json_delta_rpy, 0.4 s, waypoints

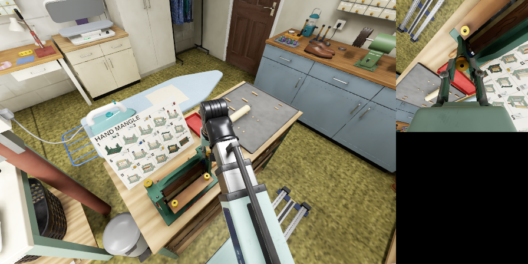R 268 471 221, 0 0 -100, -80 60 0, 29. Base. Head 50 50. Camera 4 229 778, 41 49 -77, 77 -64 0

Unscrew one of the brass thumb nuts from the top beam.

{"arm": {"position": {"x": 0.0, "y": 3.9, "z": 16.3}, "rotation": {"roll": 0.0, "pitch": 0.0, "yaw": -12.3}, "grip": 0.20}}
